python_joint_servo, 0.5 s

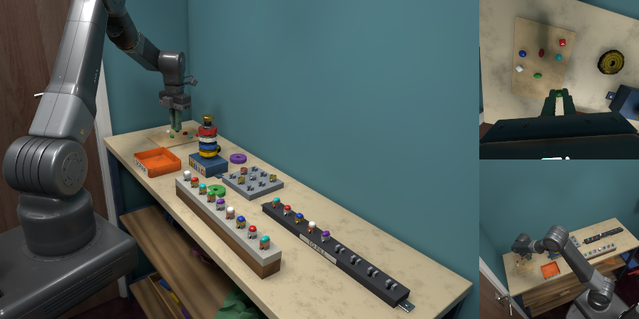R joints -28 47 71 0 61 24, 599 213 74, 0 0 -100, 7 -100 0, 13. Torso joints 427. Base. Camera -222 -729 541, 71 56 -43, 63 -78 3
arm.servo_j([-0.487, 0.825, 1.248, 0.004, 1.065, 0.412])
arm.gripper.move(0.013)
torso.move(0.427)
base.move(0.000, 0.000, 0.000)

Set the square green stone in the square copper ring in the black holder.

arm.servo_j([-0.262, 0.820, 1.216, 0.002, 1.106, 0.257])
arm.gripper.move(0.000)
